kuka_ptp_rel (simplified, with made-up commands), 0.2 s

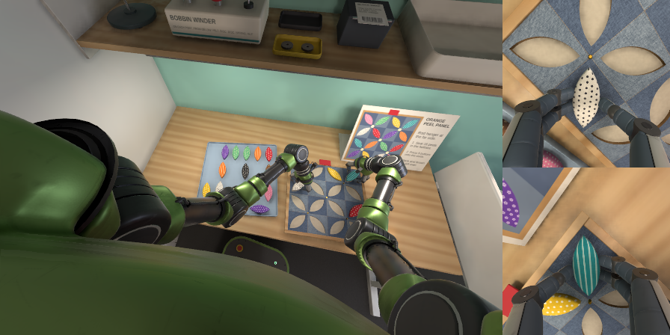R joints 17 25 62 39 -73 96, 650 -329 35, 9 -5 -99, -54 -84 0, 33, tips 0 -25 145, 12 24 146, -12 24 146. L joints -28 18 72 41 -89 82, 505 -83 35, 9 -6 -99, -54 -84 0, 33, tips 0 25 145, 12 -24 146, -12 -24 147. Torso joints 695. Base. Camera 95 20 882, 43 16 -89, 35 -94 0

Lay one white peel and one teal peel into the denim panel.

R: PTP_REL {A1 -0.08, A2 -0.34, A3 0.45, A4 -0.04, A5 -0.05, A6 0.15}
R: GRIP(17.6)
L: PTP_REL {A1 0.02, A2 -0.30, A3 0.41, A4 0.00, A5 -0.11, A6 0.06}
L: GRIP(17.6)
